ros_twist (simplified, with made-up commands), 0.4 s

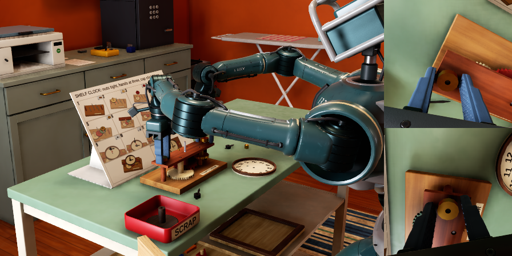R 520 -104 92, 0 0 -100, -97 -23 0, 33. L 551 103 93, 0 1 -100, 7 -100 -1, 33. Base. Camera -140 1253 604, 44 -85 -30, -89 -46 0

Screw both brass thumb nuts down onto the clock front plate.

right_twist: {linear: {x: -0.001, y: 0.000, z: 0.001}, angular: {x: 0.00, y: 0.00, z: 2.06}}
right_gripper: {position: 0.033}
left_twist: {linear: {x: 0.001, y: 0.000, z: 0.000}, angular: {x: 0.00, y: 0.00, z: 2.04}}
left_gripper: {position: 0.033}
cmd_vel: {linear: {x: 0.000, y: 0.000}, angular: {z: 0.000}}
